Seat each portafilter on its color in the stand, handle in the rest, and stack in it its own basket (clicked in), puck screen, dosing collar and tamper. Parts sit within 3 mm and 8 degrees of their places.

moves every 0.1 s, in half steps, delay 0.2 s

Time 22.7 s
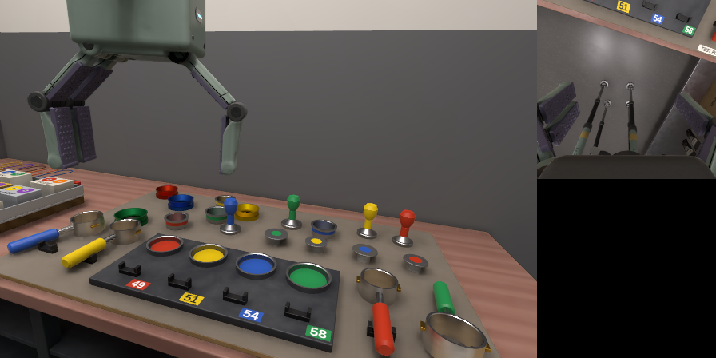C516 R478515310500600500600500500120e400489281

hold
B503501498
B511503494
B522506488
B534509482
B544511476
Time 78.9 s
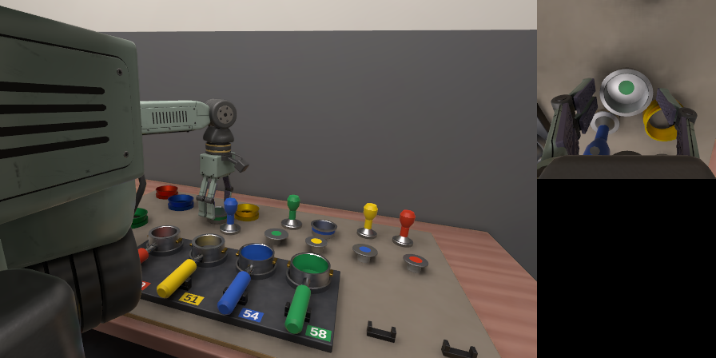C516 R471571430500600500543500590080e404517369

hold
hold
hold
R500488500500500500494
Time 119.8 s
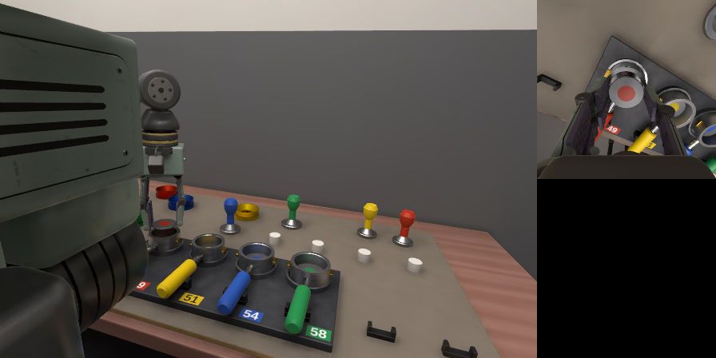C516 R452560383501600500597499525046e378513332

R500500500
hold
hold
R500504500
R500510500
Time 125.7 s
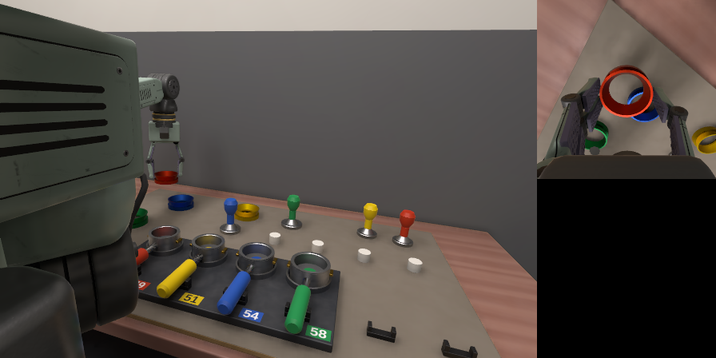C516 R427555456499600501594500533067e406513370

R537498396
R537500396
R537500394
R534500398
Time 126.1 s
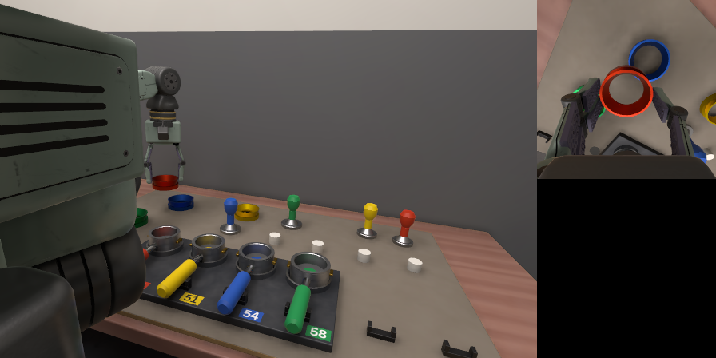C516 R435554434499600501594500533067e392512356

R534500398
R536500398
R536500398
R537502396
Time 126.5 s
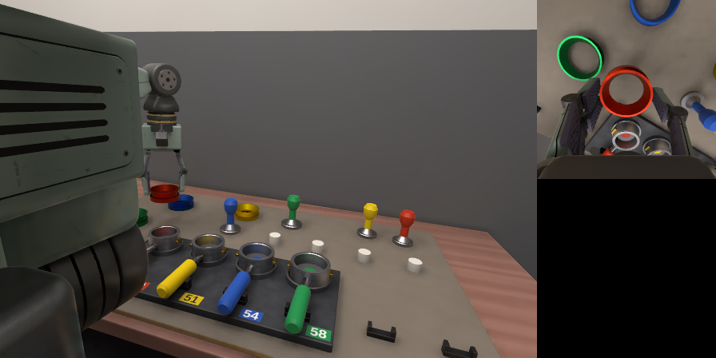C516 R442554412500600501594500533067e385511344

R536502400e481492456
R534504406e484492459
R524508428e489498471
R516512453
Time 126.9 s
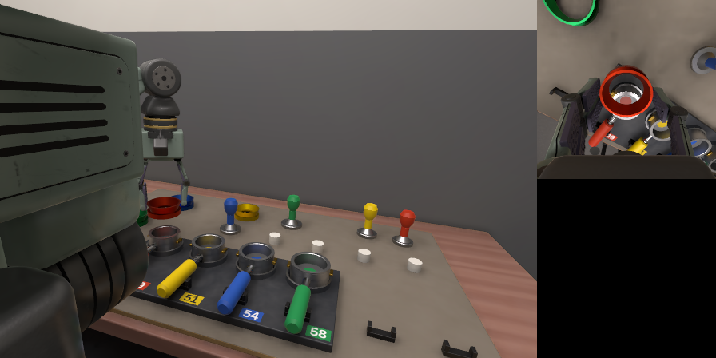C516 R450554390500600501594500533067e380509334

R510514476
R505516491
hold
hold
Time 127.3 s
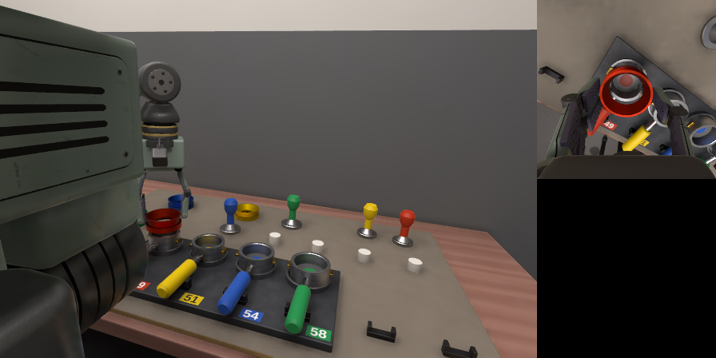C516 R452557383500600500594500533067e379510332

R500500500
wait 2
R500504500
R500510500
R500516500
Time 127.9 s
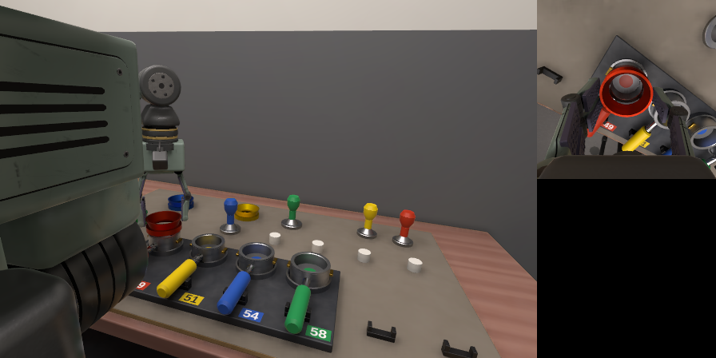C516 R452558383500600500594500533067e379511332

R500518500
R500512500
hold
hold
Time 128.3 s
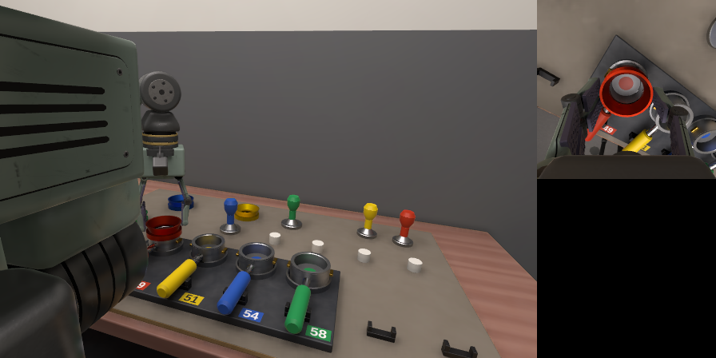C516 R452561383500600500594500533067e379512332

R500502500500500500507
hold
hold
hold
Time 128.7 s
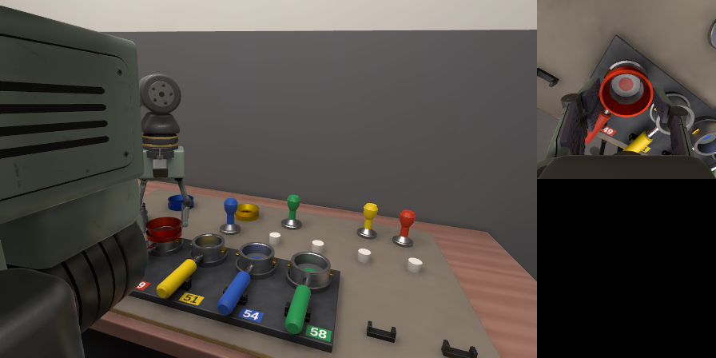C516 R452561383500600500594500533071e379512332

R497492503
R494478506500502500500
R478472522500506500514
R455478546500514500500
